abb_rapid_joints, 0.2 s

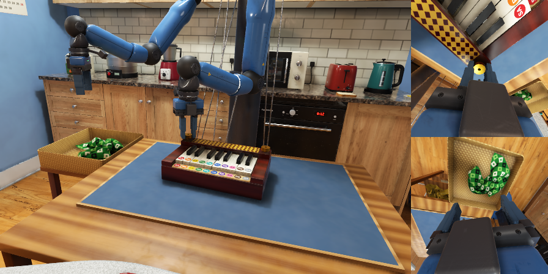R joints -6 35 78 0 -114 36, 622 -160 228, 0 0 -100, -50 -87 0, 94. L joints 1 -5 113 0 -109 69, 398 222 111, 0 0 -100, 94 -35 0, 26. Torso joints 768. Base. Camera 886 913 401, -60 -73 -33, -78 63 3
T_ROB_R: MoveAbsJ [-5.9,35.4,78.1,0.0,-113.7,36.0], vmax, fine, tool0;
T_ROB_R: g_MoveTo 94.0;
T_ROB_L: MoveAbsJ [1.1,-4.8,113.4,0.0,-108.8,68.5], vmax, fine, tool0;
T_ROB_L: g_MoveTo 26.5;
Set_torso [768.4];
Set_base [0.0,0.0,0.0];

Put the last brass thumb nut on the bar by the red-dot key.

T_ROB_R: MoveAbsJ [-5.9,35.5,77.7,0.0,-113.5,36.0], vmax, fine, tool0;
T_ROB_L: MoveAbsJ [1.1,-4.6,112.9,-0.1,-108.5,40.0], vmax, fine, tool0;
T_ROB_L: g_MoveTo 17.4;
